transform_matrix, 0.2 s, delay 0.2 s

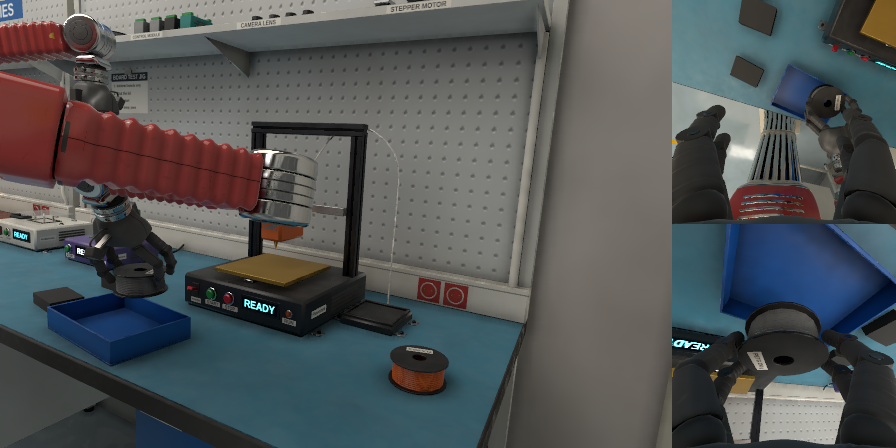R 433 -159 975, 50 4 -87, -9 100 0, 86, tips 19 -52 147, 18 50 146, -18 51 147, -18 -53 146. L 471 -30 1184, 0 0 -100, 0 -100 0, 126, tips 18 74 147, 18 -74 147, -18 -74 147, -18 74 147. Camera -307 -698 1226, 97 20 -15, 21 -98 6
right matrix: -0.864 -0.090 0.495 0.433 -0.079 0.996 0.043 -0.159 -0.497 -0.002 -0.868 0.975; gripper: 0.086; thumb: 0.019 -0.052 0.147; index: 0.018 0.050 0.146; middle: -0.018 0.051 0.147; ring: -0.018 -0.053 0.146
left matrix: 1.000 0.001 -0.002 0.471 0.001 -1.000 0.000 -0.030 -0.002 0.000 -1.000 1.184; gripper: 0.126; thumb: 0.018 0.074 0.147; index: 0.018 -0.074 0.147; middle: -0.018 -0.074 0.147; ring: -0.018 0.074 0.147

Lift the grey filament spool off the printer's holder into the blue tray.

right matrix: -0.859 -0.120 0.498 0.424 -0.104 0.993 0.061 -0.122 -0.502 0.001 -0.865 0.945; gripper: 0.071; thumb: 0.018 -0.022 0.144; index: 0.018 0.006 0.137; middle: -0.018 0.007 0.138; ring: -0.018 -0.008 0.138
left matrix: 1.000 0.001 -0.001 0.471 0.001 -1.000 0.000 -0.029 -0.001 0.000 -1.000 1.184
